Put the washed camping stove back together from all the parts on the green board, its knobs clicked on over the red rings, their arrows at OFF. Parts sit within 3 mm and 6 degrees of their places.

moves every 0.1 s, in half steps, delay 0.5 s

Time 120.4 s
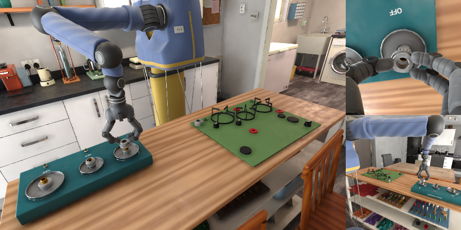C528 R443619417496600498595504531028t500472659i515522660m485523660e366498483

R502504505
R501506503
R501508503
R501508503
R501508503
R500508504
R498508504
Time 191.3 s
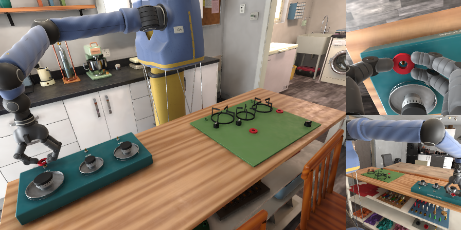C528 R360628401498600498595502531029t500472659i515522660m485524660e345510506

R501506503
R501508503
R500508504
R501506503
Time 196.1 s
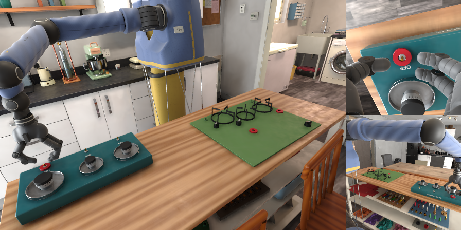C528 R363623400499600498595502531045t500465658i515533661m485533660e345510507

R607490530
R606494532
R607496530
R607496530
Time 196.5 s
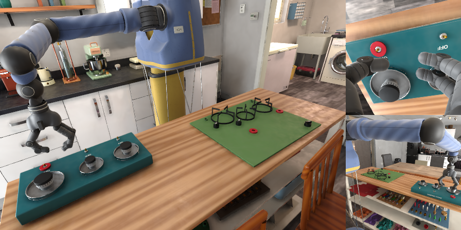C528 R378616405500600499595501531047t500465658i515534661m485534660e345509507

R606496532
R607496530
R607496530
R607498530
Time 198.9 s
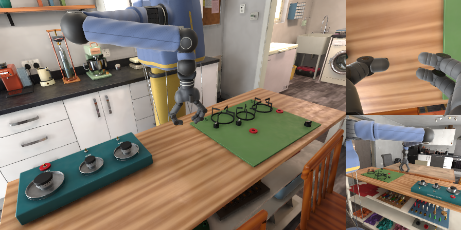C528 R515614442500600500595500531047t500465658i515534661m485534660e409507455

R606498532
R606498532
R605500531
R605502531
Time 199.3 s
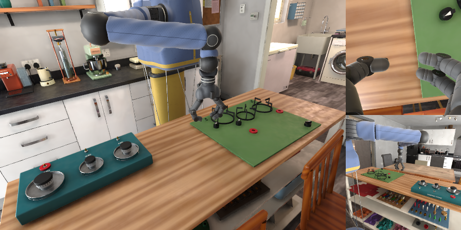C528 R538614447500600500595500531047t500465658i515534661m485534660e430509449

R606510529498500499500
R604518528
R599532529
R593546528
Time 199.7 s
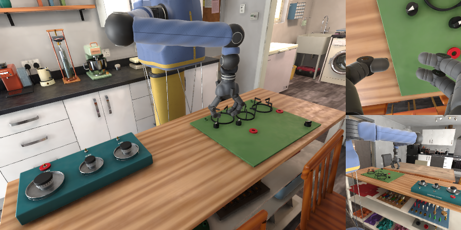C528 R561614454500600500595500531047t500465658i515534661m485534660e453511446

R577564525e607412517
R560576519e604380518
R538574509e576432516
R518566504e535512510
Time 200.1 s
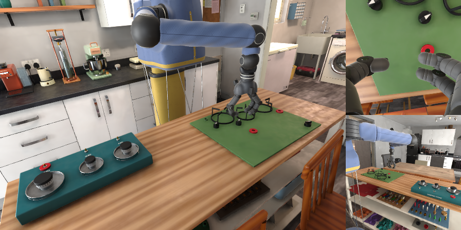C528 R583618459499600500595501531047t500465658i515534661m485534660e476514446

R502546501
R496528500
R499512502
hold
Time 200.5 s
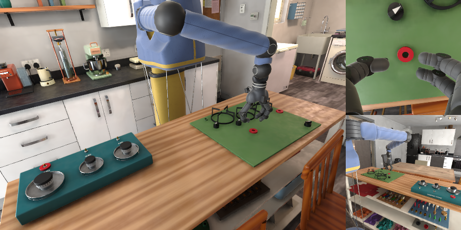C528 R599632464499600500595501531047t500465658i515534661m485534660e498505450

hold
R500496504
R499498502t500503500i500497500m500496500
R498504499t500504500i500496500m500495500
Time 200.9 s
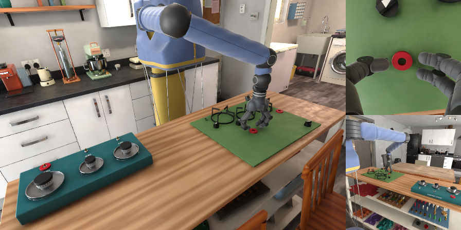C528 R599642464500600500595500531047t500465658i515534661m485534660e503508451

R499510497i500494500m500495500
R501514498t500506500i500494500m500495500
R502514501i500494500m500495500
Ri500494500m500495500
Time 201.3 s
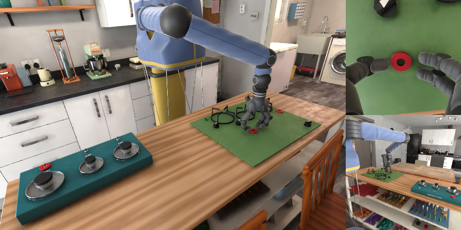C528 R600642464500600500595500531047t500465658i515534661m485534660e503509451

Ri500494500m500495500
Rt500501502i500494500m500495500
R499502502t500502502i500494500m500495500
Rt500502502i500498500m500495500
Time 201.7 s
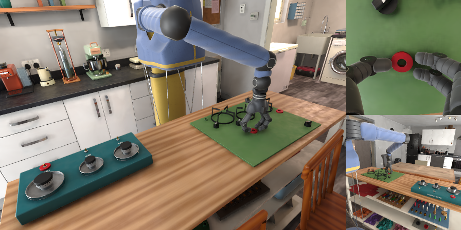C528 R600644463500600500595500531034t500471658i515527660m485528660e503510451

Rt500503501i500500499m500500499
Rt500503501i500500499m500500499
Rt500504501
hold
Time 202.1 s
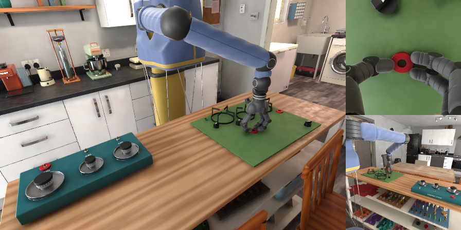C528 R600644463500600500595500531025t500474657i515521661m485522660e503511452

Rt500503502
hold
Rt500502502
hold
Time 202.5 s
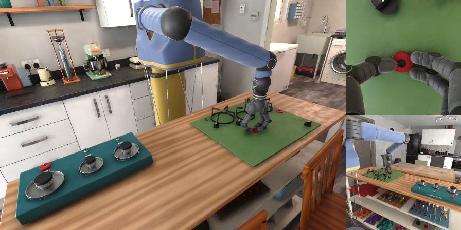C528 R600644463500600500595500531021t500478657i515521661m485522660e503510452

Rt500501502
Rt500501502
hold
Rt500501502
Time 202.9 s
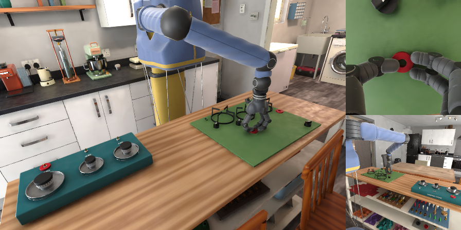C528 R600644463500600500595500531017t500482657i515521661m485522660e503510452

hold
Rt500501502
hold
Rt500501502
hold
Rt500487502i500501499m500501500
Rt500474503i500510499m500510500
R498500504t500467502i500514500m500513500
Rt500471502i500511500m500510500
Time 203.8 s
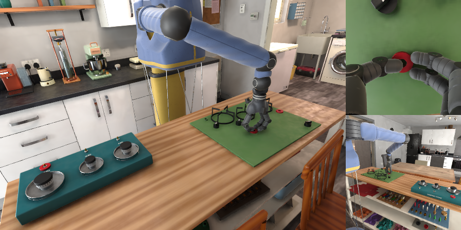C528 R600644463500600500595500531010t500489657i515521661m485522660e503510452

R499498502t500479501
R499488502t500501500
R501478503t500510500
R500484504t500512500
R500492504
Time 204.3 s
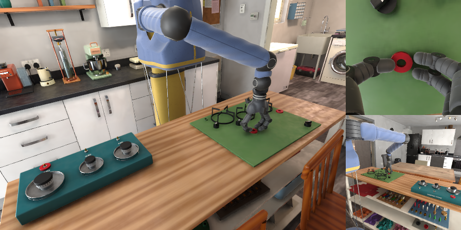C528 R600644463500600500595500531037t500470657i515529660m485529660e503510452

hold
hold
hold
R501498503
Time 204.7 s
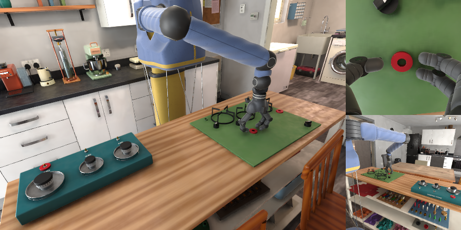C528 R599643463500600500595500531054t500458659i515534660m485534660e502510451

R501500503
hold
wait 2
R499480502
R499466502500498500500
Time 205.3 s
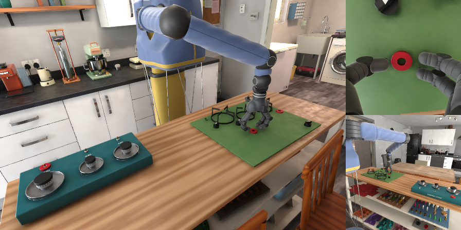C528 R599642463500600500595500531048t500464658i515534660m485534660e502509451

R501476503500490500500e503484499
R499500502500484500500
R502514501500488500500
R502518501
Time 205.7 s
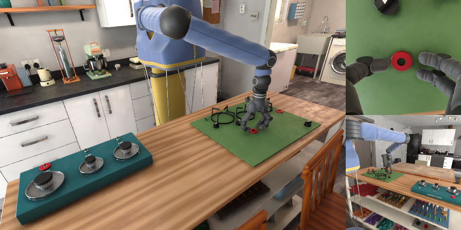C528 R599642463500600500595500531048t500464658i515534660m485534660e502509451

R501512503
hold
hold
hold
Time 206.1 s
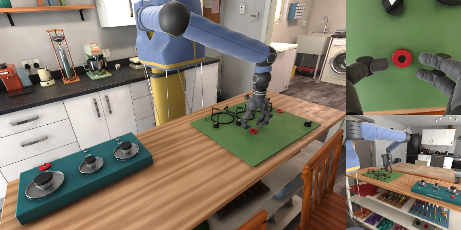C528 R599639463500600500592500538048t500464658i515534660m485534660e502506451

hold
R497504501t500504500i500495500m500495500
R496510500
R497514501i500495500m500495500
